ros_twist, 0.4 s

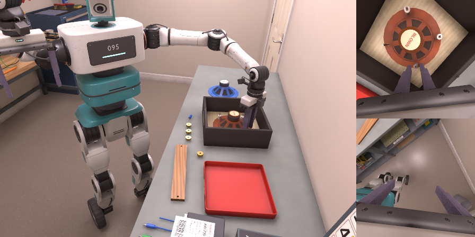R 297 -325 360, 0 0 -100, 0 -100 0, 128. L 551 437 60, 0 0 -100, -12 99 0, 26. Base. Camera 1123 -366 717, -68 49 -55, 57 82 2

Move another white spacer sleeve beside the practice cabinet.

right_twist: {linear: {x: 0.000, y: 0.000, z: 0.000}, angular: {x: 0.00, y: 0.00, z: 0.00}}
right_gripper: {position: 0.128}
left_twist: {linear: {x: 0.000, y: 0.000, z: -0.041}, angular: {x: 0.00, y: 0.00, z: 0.00}}
left_gripper: {position: 0.026}
cmd_vel: {linear: {x: 0.000, y: 0.000}, angular: {z: 0.000}}
